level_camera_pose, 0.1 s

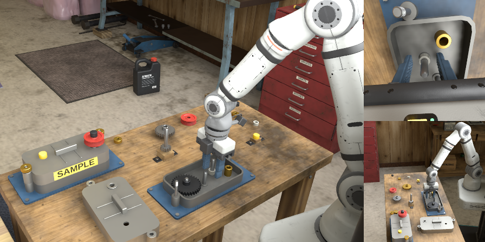R 131 718 932, 0 100 0, 62 0 -78, 44. Base. Camera 746, 3 51 86, 100 -6 0
R533679483500600500562500422044 B500500500

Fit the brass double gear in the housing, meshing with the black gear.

hold
